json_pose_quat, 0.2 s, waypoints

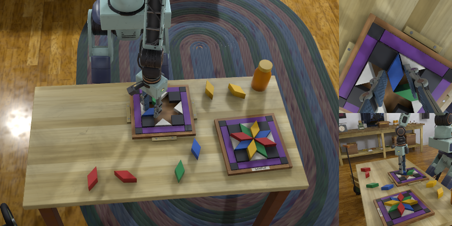R 416 68 46, 0 1 -100, -70 -71 0, 39. Base. Camera 1348 -12 1334, -57 9 -81, 10 99 4
{"arm": {"position": [0.416, 0.068, 0.046], "rotation": [0.002, -0.926, 0.378, 0.001], "gripper": 0.039}, "base": [0.000, 0.000, 0.000]}

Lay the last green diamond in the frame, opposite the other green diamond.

{"arm": {"position": [0.417, 0.068, 0.055], "rotation": [0.003, -0.926, 0.378, 0.000], "gripper": 0.046}}
